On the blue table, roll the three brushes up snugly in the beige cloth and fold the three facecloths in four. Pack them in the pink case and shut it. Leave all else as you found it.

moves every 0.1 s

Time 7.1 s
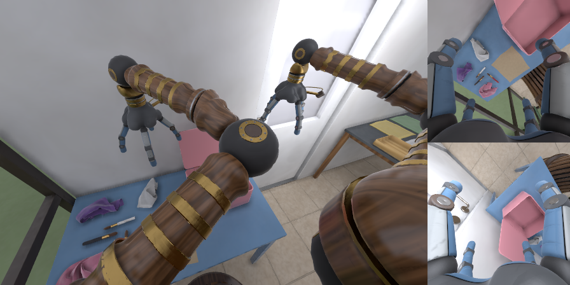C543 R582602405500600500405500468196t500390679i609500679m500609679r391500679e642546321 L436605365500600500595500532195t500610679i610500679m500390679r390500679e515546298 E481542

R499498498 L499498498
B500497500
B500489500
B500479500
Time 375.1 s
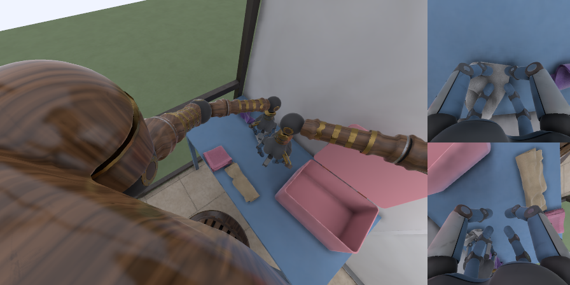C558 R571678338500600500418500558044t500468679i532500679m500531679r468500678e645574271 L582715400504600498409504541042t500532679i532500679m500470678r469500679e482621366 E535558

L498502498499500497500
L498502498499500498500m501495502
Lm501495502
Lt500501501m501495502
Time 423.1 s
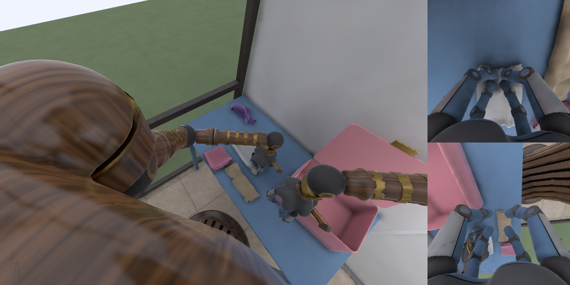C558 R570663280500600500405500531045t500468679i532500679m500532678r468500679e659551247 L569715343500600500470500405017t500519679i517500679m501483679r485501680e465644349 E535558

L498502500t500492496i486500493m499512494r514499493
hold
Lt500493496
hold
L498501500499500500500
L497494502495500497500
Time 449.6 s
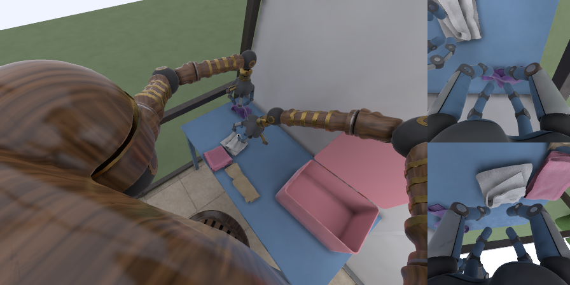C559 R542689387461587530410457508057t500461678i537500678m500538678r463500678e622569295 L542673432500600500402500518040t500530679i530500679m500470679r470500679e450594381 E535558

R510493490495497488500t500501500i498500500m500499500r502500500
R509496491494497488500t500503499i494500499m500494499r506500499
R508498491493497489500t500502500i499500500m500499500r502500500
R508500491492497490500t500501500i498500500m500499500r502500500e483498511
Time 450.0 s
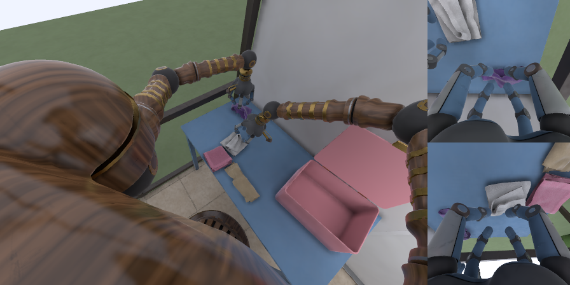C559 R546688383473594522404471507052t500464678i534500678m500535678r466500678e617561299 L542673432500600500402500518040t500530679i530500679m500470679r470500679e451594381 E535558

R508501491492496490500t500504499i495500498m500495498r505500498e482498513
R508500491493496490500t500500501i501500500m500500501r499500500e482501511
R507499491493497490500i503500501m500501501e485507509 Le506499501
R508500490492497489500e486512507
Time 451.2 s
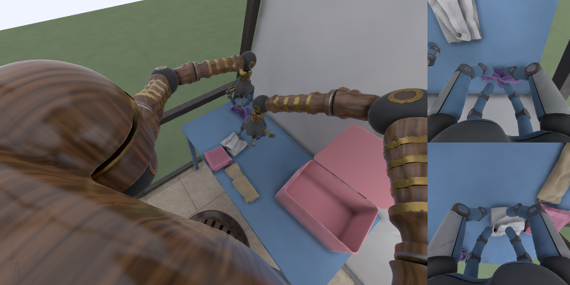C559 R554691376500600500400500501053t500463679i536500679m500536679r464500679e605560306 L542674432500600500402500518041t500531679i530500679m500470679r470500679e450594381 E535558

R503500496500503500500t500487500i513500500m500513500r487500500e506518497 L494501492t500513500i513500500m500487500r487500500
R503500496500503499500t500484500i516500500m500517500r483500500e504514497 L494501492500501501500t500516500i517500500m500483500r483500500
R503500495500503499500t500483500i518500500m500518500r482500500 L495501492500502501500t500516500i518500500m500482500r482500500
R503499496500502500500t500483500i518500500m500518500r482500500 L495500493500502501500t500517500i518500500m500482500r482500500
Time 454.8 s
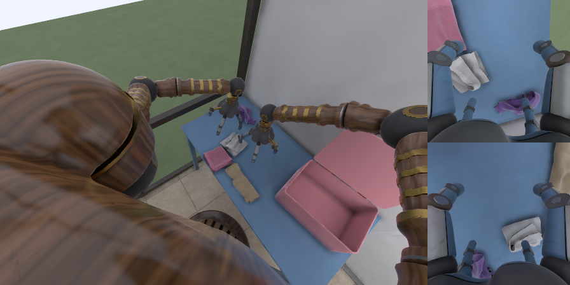C558 R566697366505600497408506538190t500395679i605500679m500605679r395500679e615567300 L518687407486599507410485541190t500605679i605500679m500395679r395500679e427600375 E535558

R503500497500503499500 L494501493501502501500
R502500496500502500500 L494501493501502501500
R503500496500503500500 L495501492500502501500
R504499496500503500500 L495501492500502501500
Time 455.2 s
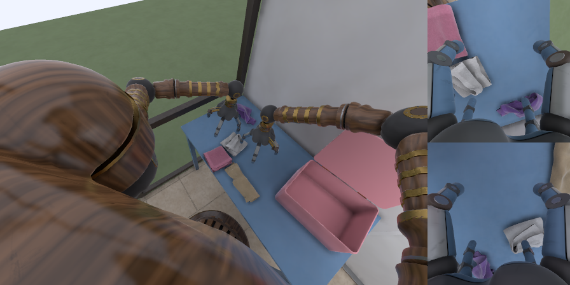C558 R567698366506600497409507542190t500395679i605500679m500605679r395500679e616567299 L515688404485599508412483544190t500605679i605500679m500395679r395500679e425601374 E535558

R504499496500502499500 L494501492500502501500
R503500496500502499500 L494501492500502501500
R502500497500503500500 L494501492e500500501
R503500497500503500500 L494501493501501501500
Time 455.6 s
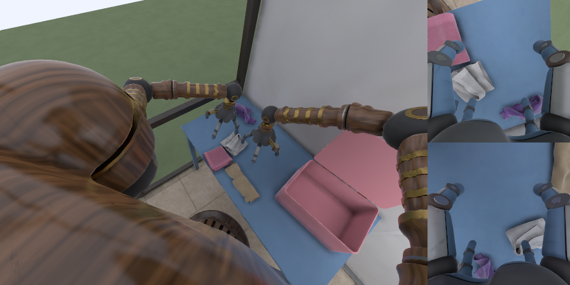C558 R569698364507600496412508546190t500395679i605500679m500605679r395500679e617567299 L512689401484598509413482546190t500605679i605500679m500395679r395500679e423600374 E535558

R503499496500503499500 L495501493501502502500
R503499496500503499500 L495502492500502502500
R503500496500503500500 L495502492500502501500
R504500496500502500500e498502501 L495501493
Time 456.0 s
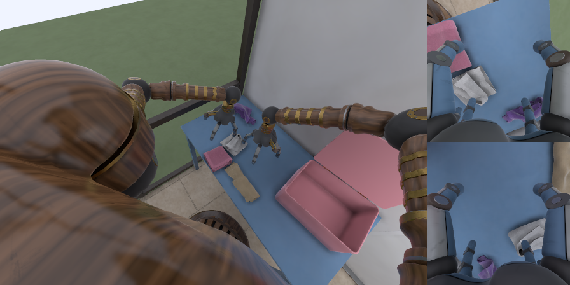C558 R570699363507600496414508550190t500395679i605500679m500605679r395500679e617567299 L509691399483598510415480549190t500605679i605500679m500395679r395500679e421600373 E535558

Re497503502 L496499495500501501500
hold
hold
L501498498
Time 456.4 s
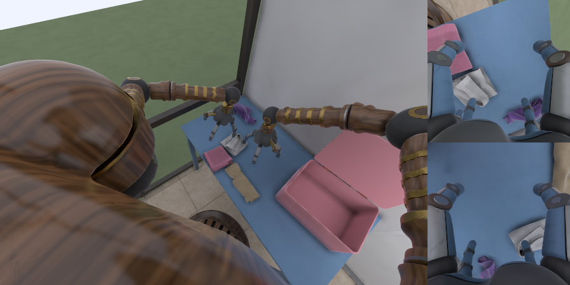C558 R571699363507600496414509550190t500395679i605500679m500605679r395500679e617566299 L509691398482598510416479549190t500605679i605500679m500395679r395500679e421600373 E535558

hold
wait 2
L501498498
hold
hold
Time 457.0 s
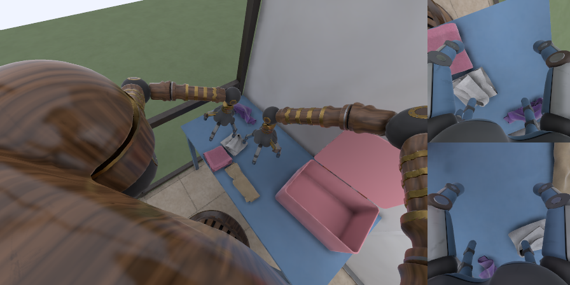C558 R571699363507600496414509550190t500395679i605500679m500605679r395500679e617566299 L509691398482598510416479549190t500605679i605500679m500395679r395500679e421600373 E535558

hold
R502503500 L504501496
R504508502 L507503494
R504509503 L509504493
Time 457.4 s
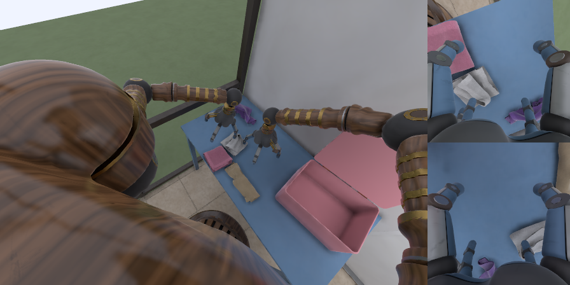C558 R572702364507600495414509550190t500395679i605500679m500605679r395500679e617568299 L511692397482598510416479549190t500605679i605500679m500395679r395500679e422601373 E535558

R504509503 L509504493
R503509502 L509504493
R502509501 L509504493
R502509500 L509504493
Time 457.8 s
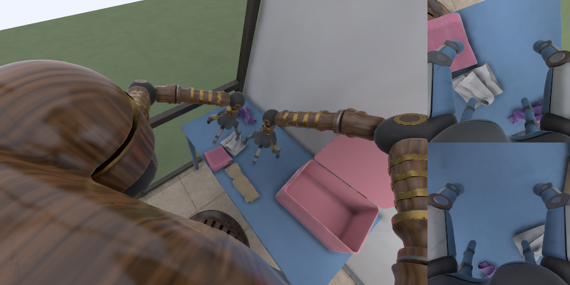C558 R573706366507600495414509550190t500395679i605500679m500605679r395500679e616572299 L515695394482598510416479549190t500605679i605500679m500395679r395500679e426603374 E535558

R501510498 L509504492
R500510499e497521498 L509504493
R500509499e498522497 L509505494
R500506498e498516498 L506507496
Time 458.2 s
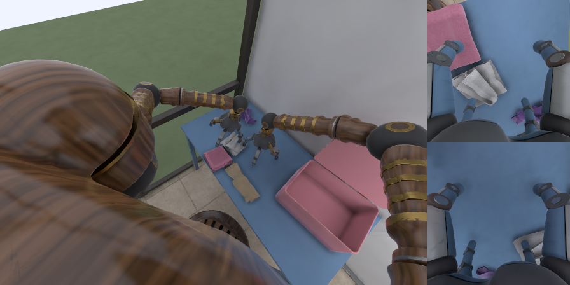C558 R573711366507600495414508550191t500395679i605500679m500605679r395500679e615578298 L519698392482598510416479549190t500605679i605500679m500395679r395500679e430605374 E535558

L502509497
L500509498
L500510499
L500510499
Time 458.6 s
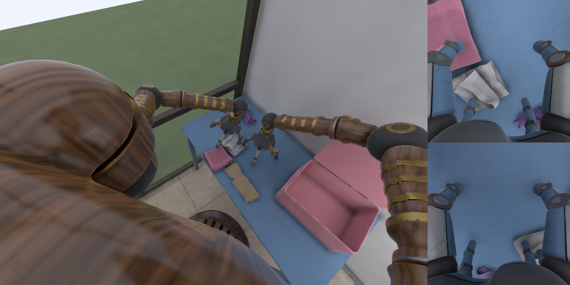C558 R573711366507600496414508550191t500395679i605500679m500605679r395500679e616579298 L519703392482598510416479549190t500605679i605500679m500395679r395500679e431608373 E535558

L500509499
L497505500
L494500502
Rm499499501 L492498504
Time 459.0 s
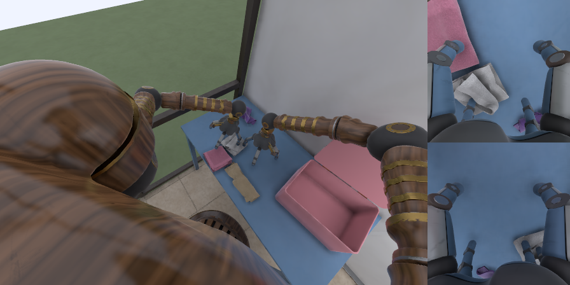C558 R573711366507600496414508550191t500395679i605500679m500605679r395500679e616579298 L517705393482598510416479549191t500605679i605500679m500394679r395500679e430609372 E535558

L491498505
L490498505e496496500
L490498506m501502500
L490498506
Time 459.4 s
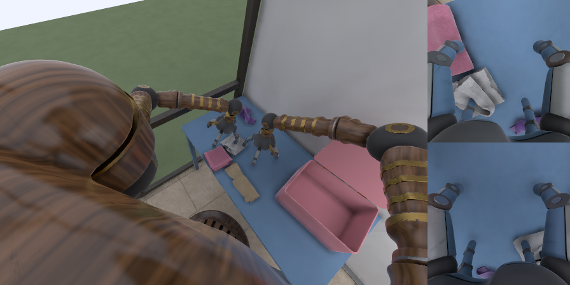C558 R573712366507600496414508550191t500395679i605500679m500605679r395500679e616579298 L513706396482598510416479549191t500605679i605500679m500395679r395500679e427608372 E535558

L489499505
Rm500499500 L489498506
L490498505
L495498502
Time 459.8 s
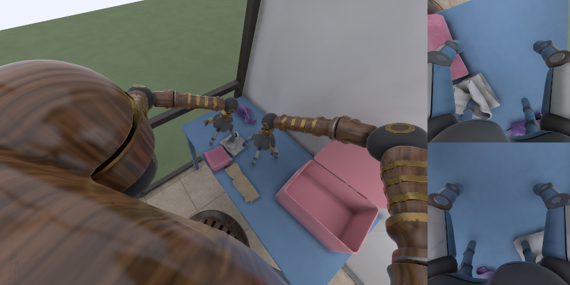C558 R573712366507600496414508550190t500395679i605500679m500605679r395500679e616579298 L508706398482598510416479549190t500605679i605500679m501395678r395500679e423607371 E535558

L499498500m499501501
hold
Lm499502501
hold
Rm500499500
hold
L499498499
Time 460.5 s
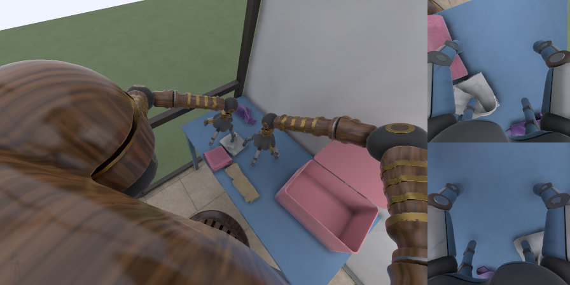C558 R573712366507600496414508550191t500395679i605500679m500605679r395500679e616579298 L508706398482598510416479550190t500605679i605500679m500395679r395500679e423607371 E535558

L496498502
L492499504
L490499505
L489499505
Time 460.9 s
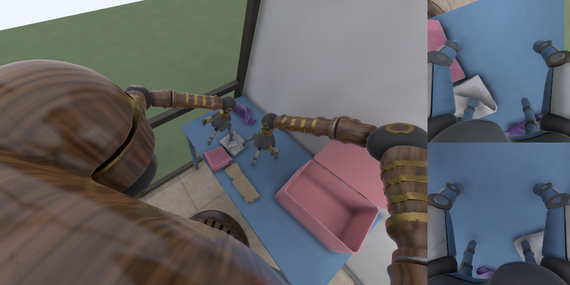C558 R573712366507600496414508550191t500395679i605500679m500605679r395500679e616579298 L505706400482598510416479549189t500605679i605500679m500396679r395500679e420606370 E535558

L490499506m501500500
L490498506
L490498505m500499500
L490498505
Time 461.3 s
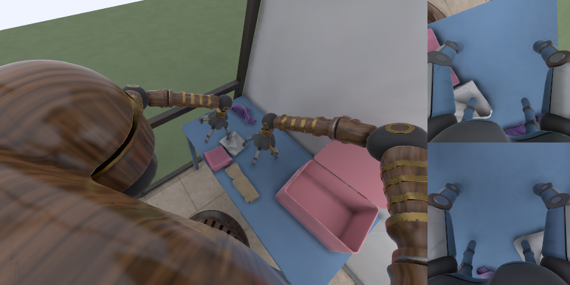C558 R573712366507600496414508550190t500395679i605500679m500605679r395500679e616579298 L501706403482598510416479549189t500605679i605500679m500396679r395500679e417605369 E535558

L491497505
Rm500499501 L492496504
L496497502
hold
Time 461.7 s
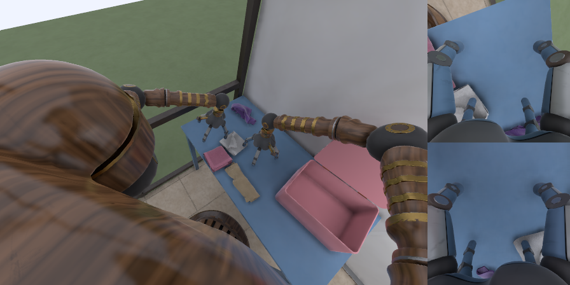C558 R573712366507600496414508550191t500395679i605500679m500605679r395500679e616579298 L498706405482598510416479549190t500605679i605500679m500395679r395500679e415604369 E535558

hold
hold
L500488499
L500479498e499490504
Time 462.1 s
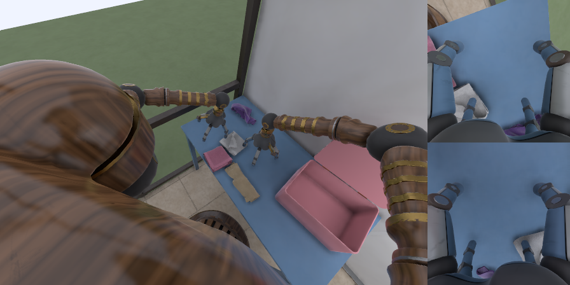C558 R573712366507600496414508550191t500395679i605500679m500605679r395500679e616579298 L498704406482598510416479549190t500605679i605500679m500395679r395500679e415604369 E535558

L500476498
Rm499499500 L502479497
L508486492500500500500
L514495486
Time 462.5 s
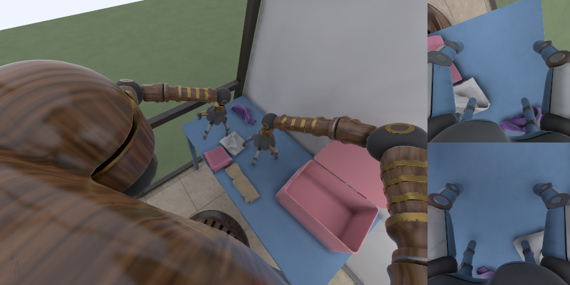C558 R573712366507600496414508550190t500395679i605500679m500605679r395500679e616579298 L499697404482598510416479549190t500605679i605500679m500395679r395500679e414600370 E535558

L516499483
L516499483
L516498484
L516498484
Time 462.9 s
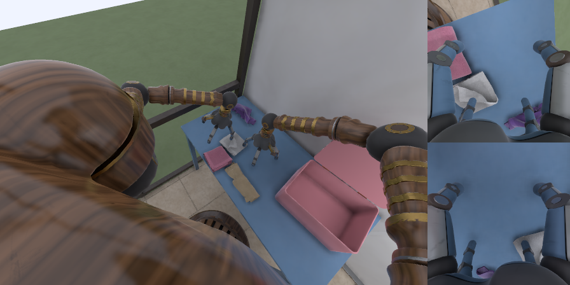C558 R573712366507600496414508550191t500395679i605500679m500605679r395500679e616579298 L506697397482598510416479549190t500605679i605500679m500395679r395500679e419602371 E535558

L516499483
L515499484e515505504
L509498490
Rm500499501
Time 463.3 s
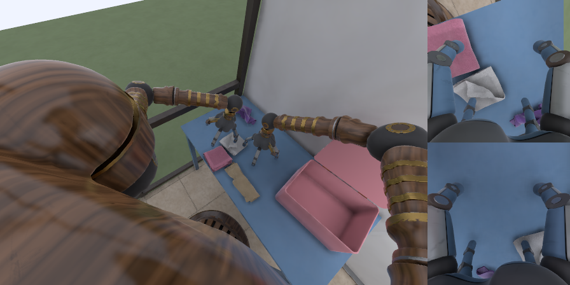C558 R573711366507600496414508550191t500395679i605500679m500605679r395500679e616579298 L512696392482598511416479549190t500605679i605500679m500395679r395500679e423603373 E535558

hold
hold
Rm500499500
Rm500499500 L501499498
L503502496
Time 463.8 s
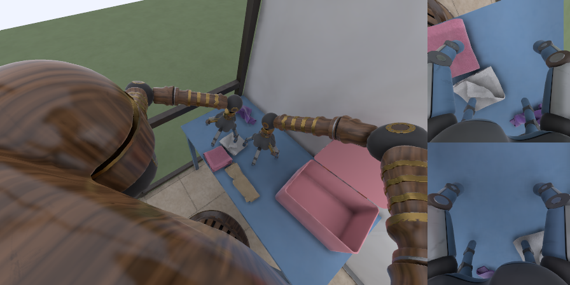C558 R573711366507600496414508550190t500395679i605500679m500605679r395500679e616579298 L512697392482598510416479549190t500605679i605500679m500395679r395500679e423603372 E535558

Rm500499500 L505504493
L505505492
L505505492
L505505492
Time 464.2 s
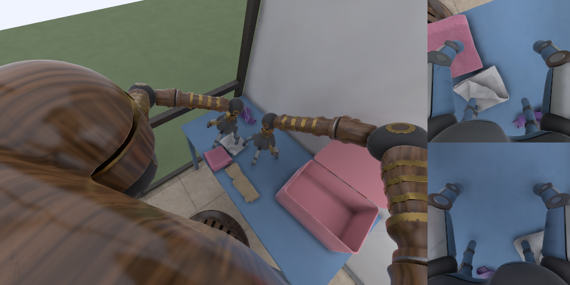C558 R573711366507600496414508550190t500395679i605500679m500605679r395500679e616579298 L513699389482598510416479549190t500605679i605500679m500395679r395500679e425606372 E535558

L505506493
L503507495
L501508497
L501509498
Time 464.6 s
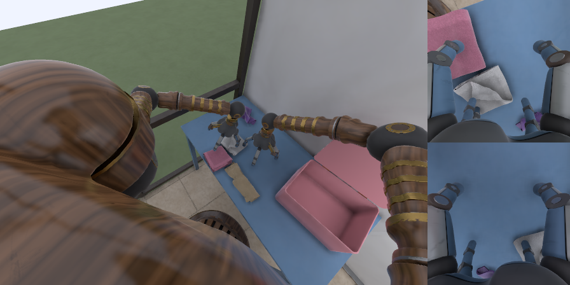C558 R573711366507600496414508550190t500395679i605500679m500605679r395500679e616579298 L515703387482598510416479549190t500605679i605500679m500395679r395500679e427608371 E535558

L500508498
L497504500
L494500502
L491499503
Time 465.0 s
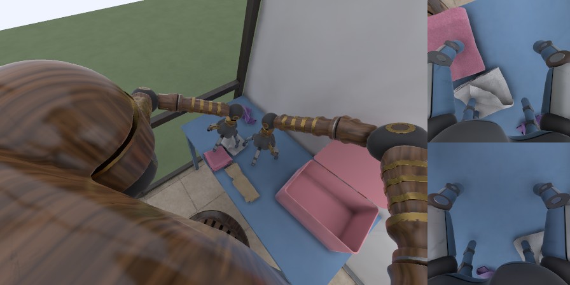C558 R573711366507600496414508550191t500395679i605500679m500605679r395500679e616579298 L514706388482598510416479549191t500605679i605500679m500394679r395500679e426609371 E535558

L490499503
L489499504
L489499504m501503500
L489499504
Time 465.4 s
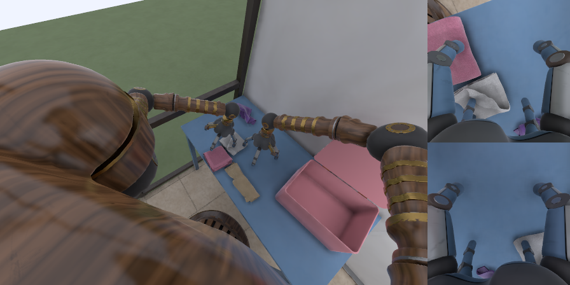C558 R573711366507600496414508550191t500395679i605500679m500605679r395500679e616579298 L509706390483598510415480549192t500605679i605500679m500393678r395500679e422608370 E535558

L488499504
L488499504m500503501
L489498504
Rm499498501 L489498504e496496500
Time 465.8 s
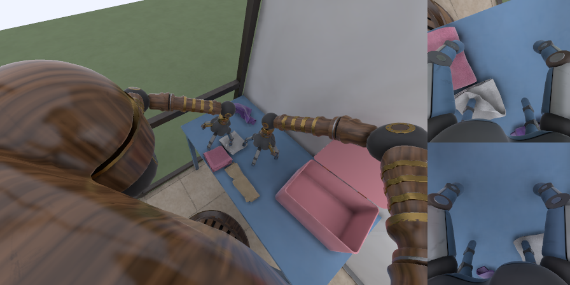C558 R573711366507600496414508550191t500395679i605500679m500605679r395500679e616579298 L505707392482598510415480549192t500605679i605500679m500393678r395500679e418607368 E535558

L489498504m500505502
L489499505
L489499504
L489498504m501505501
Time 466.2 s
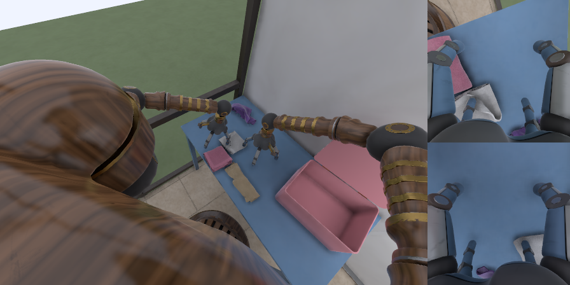C558 R573712366507600496414508550191t500395679i605500679m500605679r395500679e616579298 L500707395483598510415480549191t500605679i605500679m500394678r395500679e414606368 E535558

Rm499497501 L490498503
L494499501
Lm500502501
L501498499m499498500
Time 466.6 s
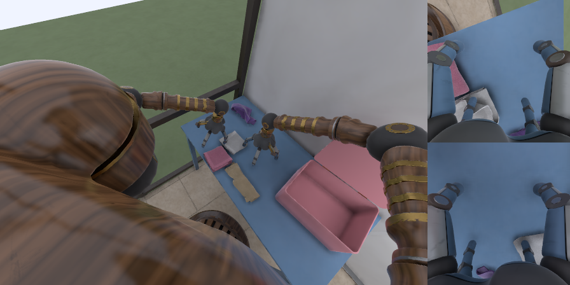C558 R573712366507600496414508550191t500395679i605500679m500605679r395500679e616579298 L497707396482598510415480549187t500605679i605500679m501399679r395500679e412605367 E535558

Lm499497500
hold
hold
hold
L495498501
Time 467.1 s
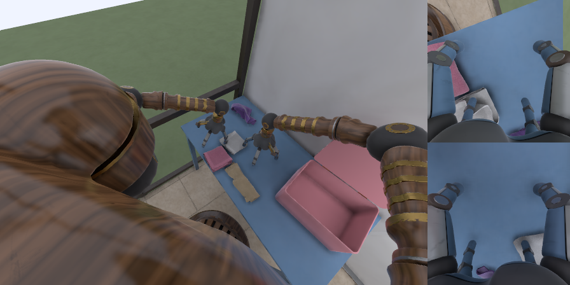C558 R573712366507600496414508550191t500395679i605500679m500605679r395500679e616579298 L497707396482598510416479549189t500605679i605500679m500396679r395500679e412605367 E535558

Rm500497501 L491497503
L490496503
L491494502
L493490502
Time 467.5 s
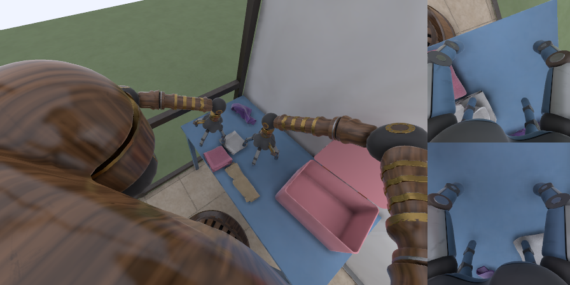C558 R573712366507600496414508550190t500395679i605500679m500605679r395500679e616579298 L493706398482598510416479549189t500605679i605500679m500396679r395500679e409604366 E535558

L495486502
L496483501
L496481501
L498482500
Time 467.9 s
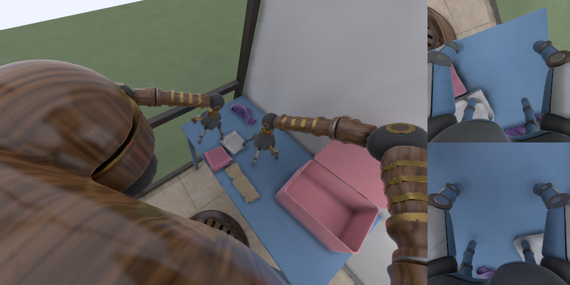C558 R573712366507600496414508550191t500395679i605500679m500605679r395500679e616579298 L491700399482598510416479549189t500605679i605500679m500396679r395500679e406600366 E535558

L500484499
L500490499
hold
hold
Rm499497500
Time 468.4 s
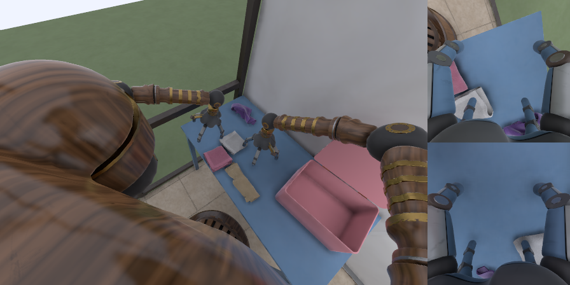C558 R573712366507600496414508550190t500395679i605500679m500605679r395500679e616579298 L490696399482598510416479549189t500605679i605500679m500396679r395500679e405598367 E535558

hold
R502499499500501499500t500505500i494500500m500494500r506500500 L502496500500500499500t500494500i494500500m500504500r505500500
R503498500500503499500t500511500i489500500m500489500r511500500 L506491503499499498500t500488500i489500500m500510500r511500500
R504498501500503499500t500511500i488500500m500487501r512500500 L509488505499498497500t500489500i488500500m500510500r511500500
R504499502499503499500t500508500i488500500m500487501r511500500 L510488505499498497500t500493500i488500500m500510499r511500499e507497505
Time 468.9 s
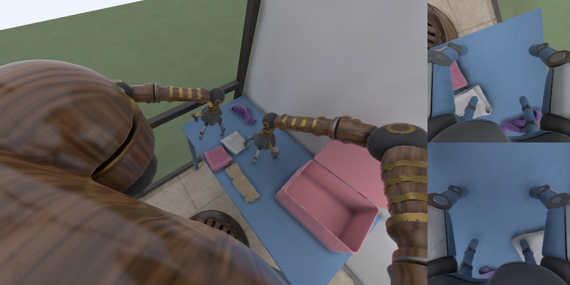C558 R574711366507600496415508552171t500405679i594500679m500596678r406500679e616579298 L493693400485598509414482548169t500594679i595500679m500405680r405500679e406598367 E535558

R505499502499504499500t500505500i488500500m500487501r511500500 L509488505498499497500t500496500i488500500m500510499r511500499
R505498502500504499500t500504500i488500500m500487500r512500500 L509487506498499497500t500496500i488500500m500510500r511500500
R506498503500504499500t500506500i488500500m499488500r511500500 L509488505499498497500t500494500i488500500m500512500r513500500
R507499504499504499500t500507500i488500500m499488500r512500500 L509488505499498497500t500492500i488500500m500512500r513500500
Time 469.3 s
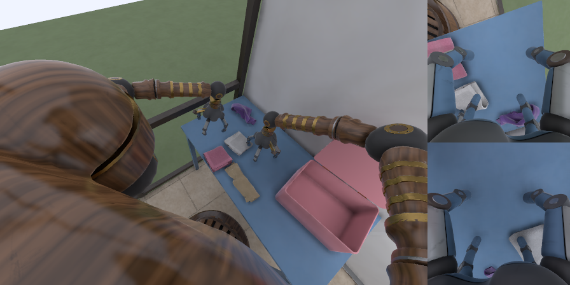C558 R576711368507600495418509557151t500412679i580500679m501583679r420500679e616580298 L497689403489599506413487547150t500587679i580500679m500418679r419500679e407596368 E535558

R508499504499504499500t500508499i488500500m499487500r512500500 L509488505498499496500t500491500i488500500m500512500r512500500
R508498504500505499500t500509499i488500500m499487500r512500500 L509488505498499496500t500491500i488500500m500512500r512500500
R508498505500505499500t500509500i488500500m499488500r512500500 L508487506499499497500t500492500i488500500m500512500r512500500
R509498505500505499500t500510500i488500500m499488500r512500500 L509487505499499497500t500491500i488500500m500512500r512500500
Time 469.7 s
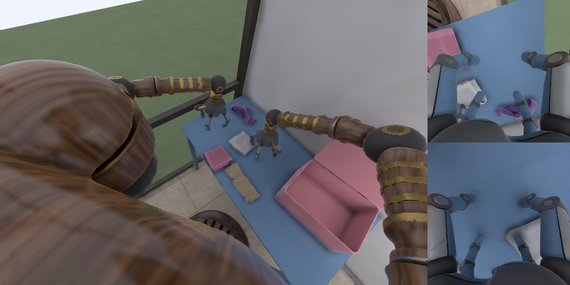C558 R579711370507600494422510562129t500422678i567500679m501570678r432500679e615582298 L500685406493600503411492545127t500577679i567500679m500431679r433500679e408595369 E535558

R510498505500505499500t500510500i488500500m499488500r512500500 L509488505499498497500t500490500i488500500m500512500r512500500
R511499505499505499500t500511500i489500500m499488500r512500500e491506503 L509488505498498497500t500489500i488500500m500512500r512500500
R511499506499505499500t500512500i495500500m500488500r505500500 L509488506499499497500t500488500i488500500m500512500r512500500
R512498506500505499500t500512500i496500500m500496500r505500500 L509490505499499497500t500488500i488500500m500512500r512500500
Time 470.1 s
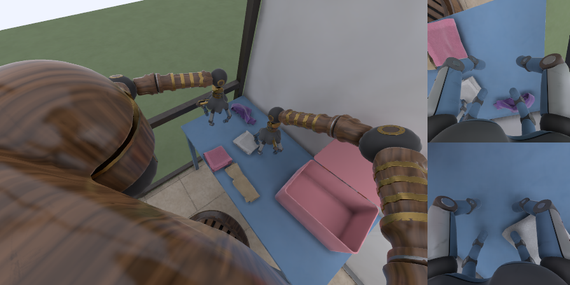C558 R584712373508599492428511568097t500438679i552500679m500554679r447500679e613583298 L505680409498600501410498543095t500562679i550500679m500447679r449500679e409595370 E535558

R513498505500505499500t500512500m500496500 L511492505499498498500t500488500i488500500m500512500r512500500
R514498505500506499500t500502500i494500499m499496500r506500499 L513495505t500487500i487500500m500513500r512500500
R513498506499506499500t500507498i484500496m499484497r516500496 L514498505500499500500t500487500i489500500m500513500r512500500
R513498506499505499500t500501500i499500500m499500500r501500500 L514498505501498500500t500487500i494500500m500506500r505500500
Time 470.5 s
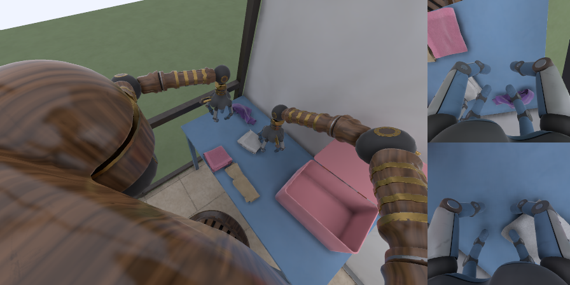C558 R589712376508599491433512573084t500446679i548500678m501549678r452500678e612585299 L509678412500600500409500542067t500548679i537500679m500461679r462500679e414595372 E535558

R513498505500505499500t500507499i495500499m499495499r506500499 L514498505501498500500t500487500i496500500m500506500r505500500
R514498504500506499500t500501501i508500502m499508502r492500502 L513498505500498500500t500497499i494500498m500506498r505500498
R514498503499506499500t500500501 L514498505t500493496i486500494m500515494r515500494
R514498503499505499500m499507502 L514498505501499500500t500498499i499500499m500502499r501500499e517499507
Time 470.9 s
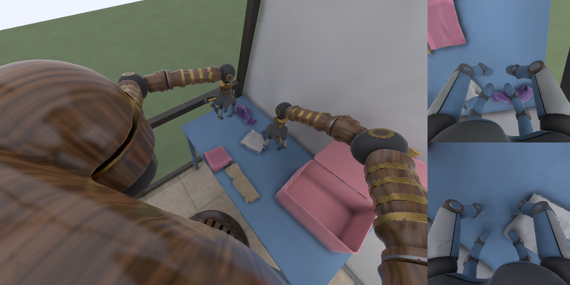C559 R596711379508599488440514579076t500451678i545500678m500547678r455500678e611587299 L515678414500600499408500539047t500536678i530500678m500470678r470500678e420596375 E535558

R514498503500505499500m499505501e488507506 L514497505501498500500t500493499i495500498m500505498r505500498
R514498502500505499500 L513497506t500491497i491500496m500509496r509500496
R511497501500504499500i501500500 L511498504500499499500t500490496i487500494m500513494r513500494
Rm499501500 Lt500504502i508500503m500493503r493500503
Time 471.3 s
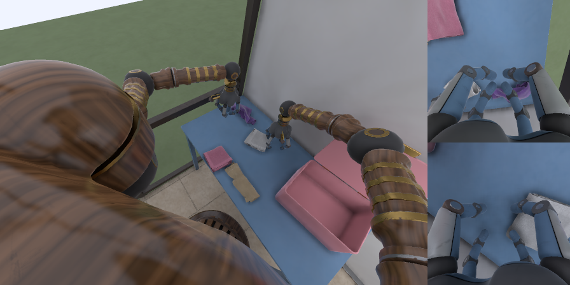C559 R602711380508599487447516583083t500450679i549500679m500553679r451500679e609587299 L522678418500600500407500537022t500524674i517500673m500482673r482500672e426594377 E535558

R501498499m499500500 Lt500508504i514500506m500486506r486500506
Rm499499500 Lt500507504r487500506
hold
R503499499499502499500m499499500 L503498499
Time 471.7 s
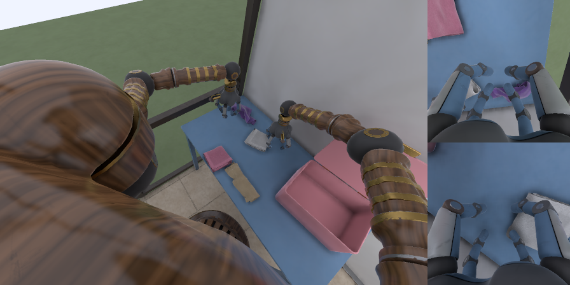C559 R602711381508599487447516583082t500450679i550500679m500552679r451500679e609587300 L522678418500600500407500537043t500532679i531500678m500469678r469500678e426595377 E535558

R508500500499504499500m499498500 L508499501500499500500
R510499500499505499500 L511500503
R512498498498505499500 L511500503501499501500
R512498496498505499500 L511500502501499500500
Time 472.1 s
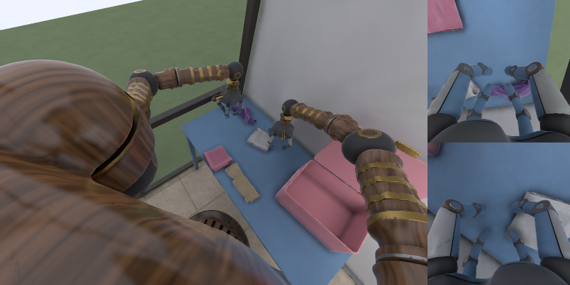C559 R606711381509598484453518586080t500450679i550500679m500550679r451500679e606590300 L526679419500600500407500536044t500532679i531500678m500469679r469500679e430595378 E535558

R512498494499506499500 L510499503500498500500
R512498493499506499500 L510499503
R513498493498506499500 L512499503501499500500
R512498492498506499500 L511500503
